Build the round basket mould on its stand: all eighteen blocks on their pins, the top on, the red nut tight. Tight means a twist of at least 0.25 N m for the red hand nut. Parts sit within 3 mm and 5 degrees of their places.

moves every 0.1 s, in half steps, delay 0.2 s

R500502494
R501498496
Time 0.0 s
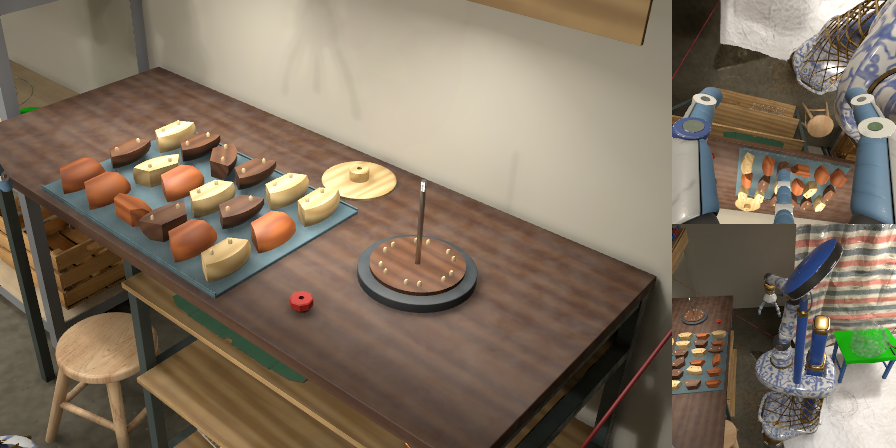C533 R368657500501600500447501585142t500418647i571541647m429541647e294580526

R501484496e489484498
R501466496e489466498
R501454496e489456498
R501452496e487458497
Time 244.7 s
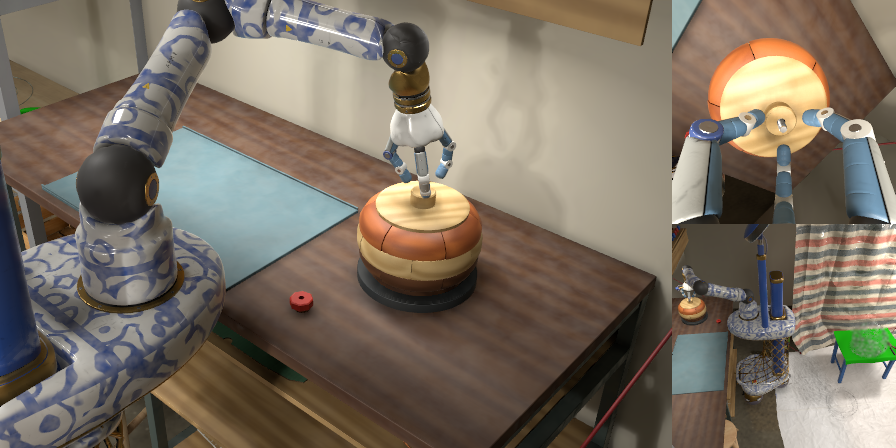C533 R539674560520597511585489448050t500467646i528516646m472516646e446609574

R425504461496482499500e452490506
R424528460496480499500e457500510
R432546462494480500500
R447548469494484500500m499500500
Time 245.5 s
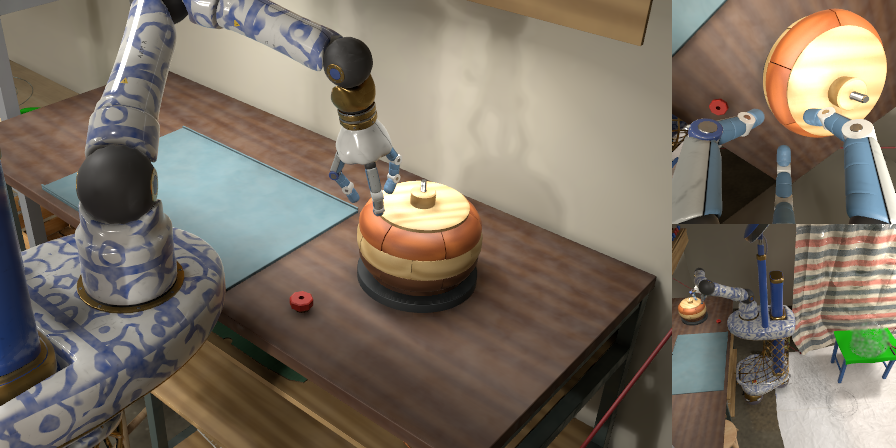C533 R517679548519598510593485465051t500466646i529517646m471517646e429603573

R495502496
R497502497
hold
hold
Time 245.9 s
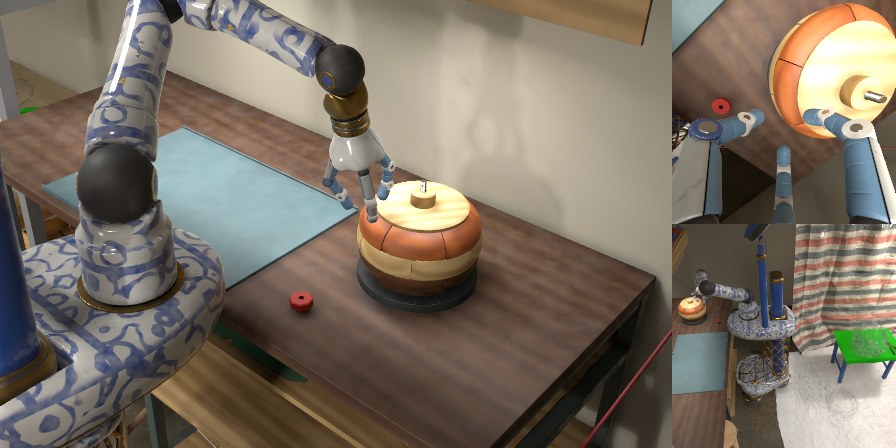C533 R515681547519598509593485466052t500466646i529517646m470517646e428603573

hold
B497502500
B487505500
B475510500
B466514500
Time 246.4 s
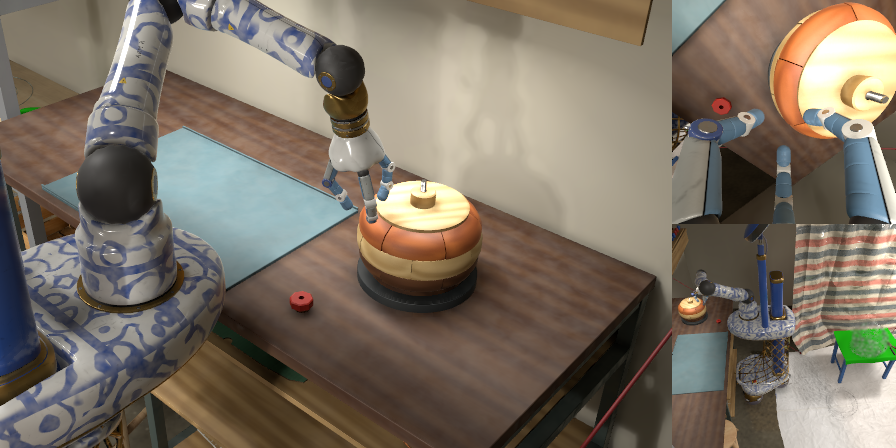C533 R514681547519598509593485466052t500466646i529517646m470517646e428603573

B463516500
R498500499 B468514500
B478510499
hold
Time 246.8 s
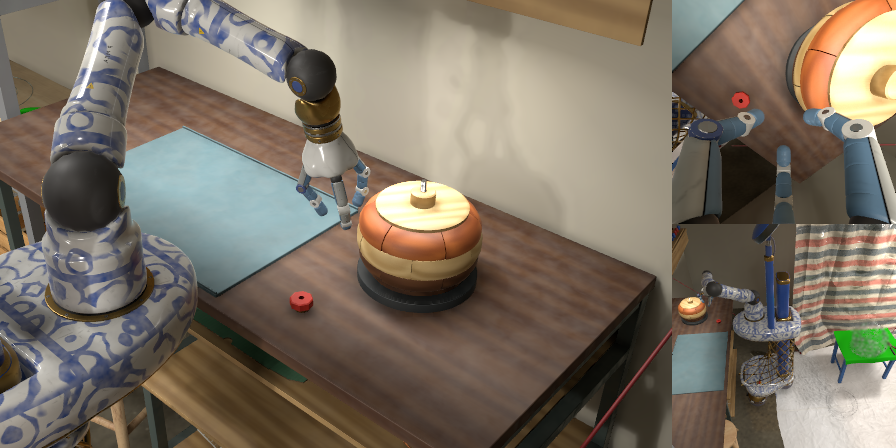C533 R502681541519598509593485466052t500466646i529517646m470517646e416603568

hold
hold
hold
hold
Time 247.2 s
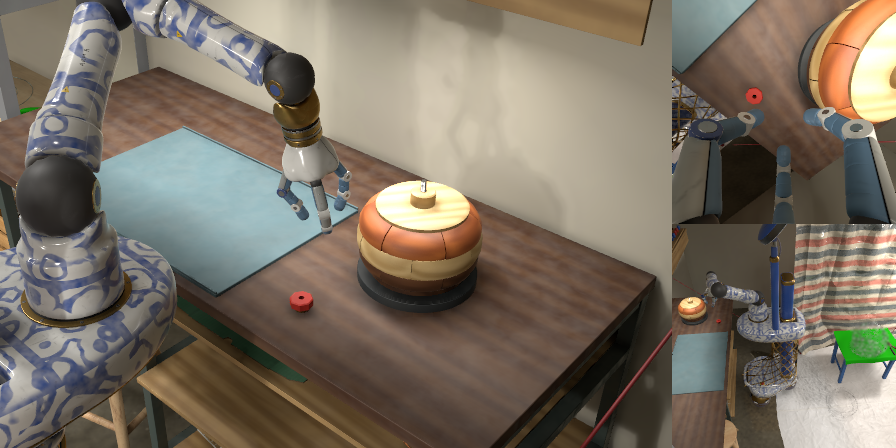C533 R497681538519598509593485465052t500466646i529517646m470517646e411603565

hold
R494514498
R488532495500498500500
R478560494500496500500
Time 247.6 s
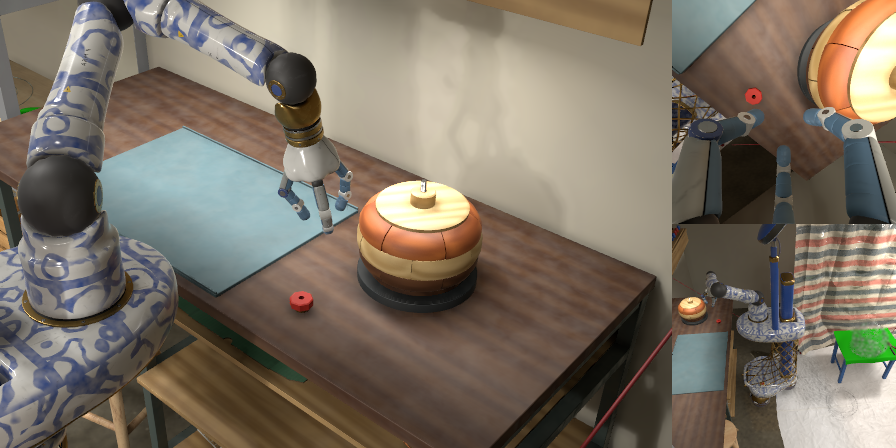C533 R497681538519598509593485466052t500466646i529517646m470517646e411603565

R471584491498492499500e513534519
R467598489497490500500e516544524
R468598488497490500500e520546523
R474582490498492499500e517542520
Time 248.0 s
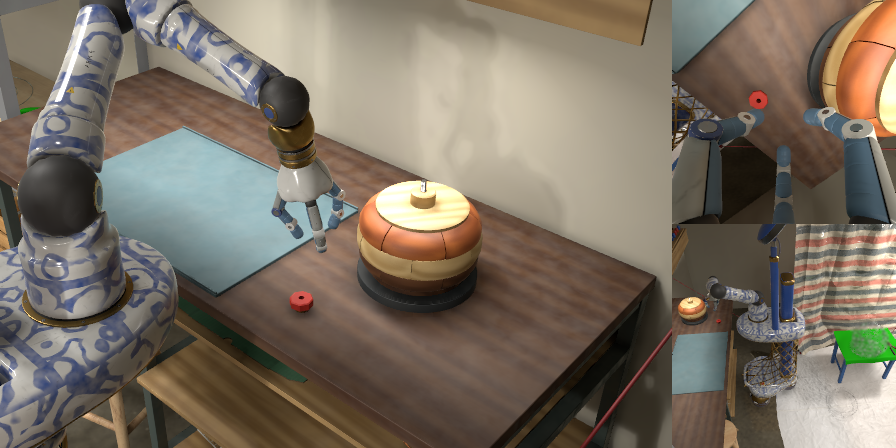C533 R494690538519598510593485467052t500466646i529517646m470517646e411605567

R478560491500494500500e514534518
R486538495
R491524495500498500500
R494510498
